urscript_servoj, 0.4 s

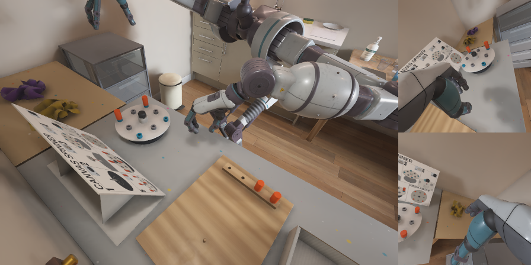R joints 147 42 -81 106 78 -91 63, 747 -105 1160, 0 0 -100, 100 0 0, 119, tips 21 -14 152, 30 130 154, 6 130 155. L joints -22 88 67 125 92 -60 5, 598 397 947, 2 -3 -100, -87 50 -3, 35, tips 21 -31 153, 34 -86 154, 9 -86 154. Torso joints 293. Camera 861 782 1405, -37 -58 -72, -87 48 6
servoj([2.5586, 0.7312, -1.4202, 1.8522, 1.3638, -1.5915, 1.1043]) # right
rq_move(0) # right
set_thumb([0.021, -0.014, 0.152]) # right
set_index([0.030, 0.130, 0.154]) # right
set_middle([0.006, 0.130, 0.155]) # right
servoj([-0.3810, 1.5426, 1.1672, 2.1778, 1.6131, -1.0391, 0.0809]) # left
rq_move(181) # left
set_thumb([0.021, -0.031, 0.153]) # left
set_index([0.034, -0.086, 0.154]) # left
set_middle([0.009, -0.086, 0.154]) # left
set_torso([0.293])

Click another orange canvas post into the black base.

servoj([2.5591, 0.7303, -1.4207, 1.8516, 1.3634, -1.5925, 1.1041]) # right
servoj([-0.4211, 1.3886, 1.2684, 2.0950, 1.7125, -1.1525, -0.1729]) # left
rq_move(180) # left
